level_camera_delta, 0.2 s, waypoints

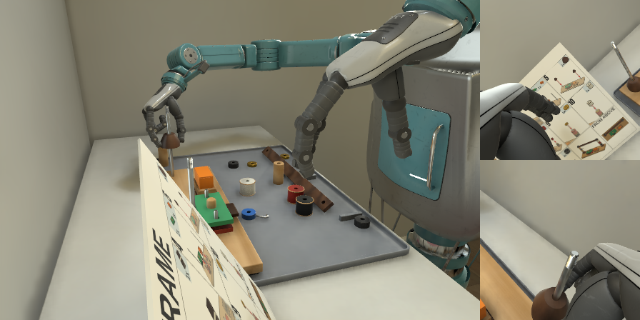R -173 260 790, 25 91 -33, -80 0 -60, 28, tips 15 16 125, 14 73 125, 6 45 63. L 117 127 336, 0 100 0, 96 0 28, 96, tips 15 12 123, 21 -106 124, 4 -106 125. Base. Camera 384, 0 37 93, 100 1 0

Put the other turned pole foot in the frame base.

R500539500500500500485t501515498i502486497m500500500 L500501500500500500500 B500500500
